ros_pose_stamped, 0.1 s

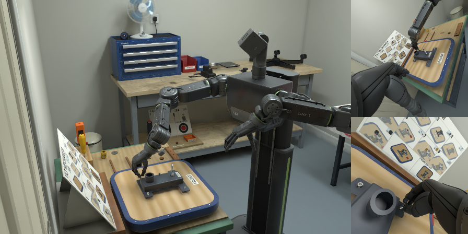R 653 -127 117, 0 0 -100, 91 -42 0, 3, tips 12 31 105, 20 46 105, 5 46 106, -9 34 51, -18 34 46. L 431 252 330, 0 0 -100, -71 70 0, 81, tips 13 10 103, 18 -89 104, 3 -90 105, -11 -90 102, -24 -88 86. Base. Camera 1275 1001 890, -55 -75 -36, -81 59 -1
right_pose: {position: {x: 0.6526, y: -0.1270, z: 0.1170}, orientation: {x: 0.842, y: 0.540, z: -0.001, w: 0.001}}
right_gripper: {position: 0.0029}
right_thumb: {thumb_x: 0.0116, thumb_y: 0.0305, thumb_z: 0.1048}
right_index: {index_x: 0.0201, index_y: 0.0455, index_z: 0.1055}
right_middle: {middle_x: 0.0053, middle_y: 0.0465, middle_z: 0.1062}
right_ring: {ring_x: -0.0087, ring_y: 0.0343, ring_z: 0.0511}
right_little: {little_x: -0.0180, little_y: 0.0341, little_z: 0.0460}
left_pose: {position: {x: 0.4306, y: 0.2520, z: 0.3302}, orientation: {x: 0.386, y: -0.922, z: -0.001, w: 0.002}}
left_gripper: {position: 0.0806}
left_thumb: {thumb_x: 0.0126, thumb_y: 0.0103, thumb_z: 0.1033}
left_index: {index_x: 0.0177, index_y: -0.0891, index_z: 0.1042}
left_middle: {middle_x: 0.0033, middle_y: -0.0896, middle_z: 0.1052}
left_ring: {ring_x: -0.0105, ring_y: -0.0901, ring_z: 0.1021}
left_little: {little_x: -0.0236, little_y: -0.0879, little_z: 0.0857}
base: {forward: 0.0000, left: 0.0000, turn_left: 0.000}

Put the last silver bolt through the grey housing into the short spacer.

right_pose: {position: {x: 0.6538, y: -0.1261, z: 0.1158}, orientation: {x: 0.842, y: 0.540, z: -0.001, w: 0.001}}
right_gripper: {position: 0.0000}
right_thumb: {thumb_x: 0.0118, thumb_y: 0.0362, thumb_z: 0.1032}
right_index: {index_x: 0.0194, index_y: 0.0432, index_z: 0.1047}
right_middle: {middle_x: 0.0048, middle_y: 0.0419, middle_z: 0.1045}
right_ring: {ring_x: -0.0088, ring_y: 0.0345, ring_z: 0.0511}
right_little: {little_x: -0.0177, little_y: 0.0341, little_z: 0.0459}
left_pose: {position: {x: 0.4308, y: 0.2520, z: 0.3301}, orientation: {x: 0.386, y: -0.922, z: -0.001, w: 0.002}}
base: {forward: 0.0000, left: -0.0001, turn_left: 0.000}
